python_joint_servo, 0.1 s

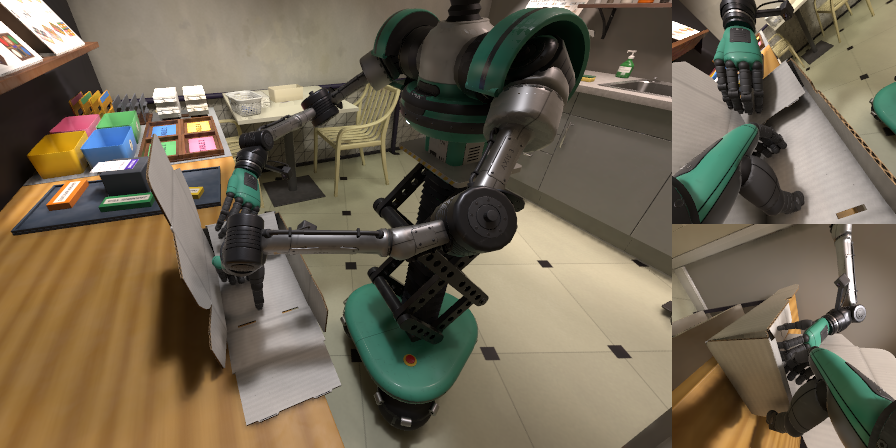R joints 56 25 -64 84 70 -37 -69, 579 50 885, 63 17 -76, -16 98 9, 54, tips 15 12 124, 21 81 125, 4 81 126, -13 82 122, -27 83 109. L joints 48 32 -35 67 79 -78 -69, 556 193 837, 2 -1 -100, -17 99 -1, 66, tips 16 -6 124, 21 -87 125, 4 -88 125, -13 -88 122, -27 -90 109. Torso joints 279. Base. Camera 543 657 1291, -27 -78 -57, -94 33 0
right.servo_j([0.979, 0.437, -1.119, 1.465, 1.217, -0.650, -1.202])
right.gripper.move(0.054)
right.move_thumb(0.015, 0.012, 0.124)
right.move_index(0.021, 0.081, 0.125)
right.move_middle(0.004, 0.081, 0.126)
right.move_ring(-0.013, 0.082, 0.122)
right.move_little(-0.027, 0.083, 0.109)
left.servo_j([0.839, 0.553, -0.608, 1.168, 1.385, -1.370, -1.199])
left.gripper.move(0.066)
left.move_thumb(0.016, -0.006, 0.124)
left.move_index(0.021, -0.087, 0.125)
left.move_middle(0.004, -0.088, 0.125)
left.move_ring(-0.013, -0.088, 0.122)
left.move_little(-0.027, -0.090, 0.109)
torso.move(0.279)
base.move(0.000, 0.000, 0.000)

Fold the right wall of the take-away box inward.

right.servo_j([0.983, 0.423, -1.139, 1.466, 1.095, -0.657, -1.103])
right.gripper.move(0.044)
right.move_thumb(0.015, 0.020, 0.124)
right.move_index(0.021, 0.077, 0.125)
right.move_middle(0.004, 0.080, 0.126)
right.move_ring(-0.013, 0.077, 0.122)
right.move_little(-0.027, 0.079, 0.109)
left.servo_j([0.837, 0.538, -0.618, 1.120, 1.378, -1.361, -1.224])
left.gripper.move(0.051)
left.move_thumb(0.015, -0.016, 0.124)
left.move_middle(0.004, -0.082, 0.126)
left.move_ring(-0.013, -0.088, 0.121)
left.move_little(-0.027, -0.091, 0.109)
torso.move(0.278)
